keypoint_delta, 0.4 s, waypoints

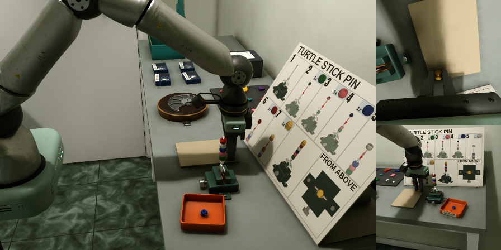R 108 534 778, 0 100 0, -1 0 100, 16. Camera 1436, 0 50 86, 100 0 0

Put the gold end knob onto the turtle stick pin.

R500474500500501504499501495
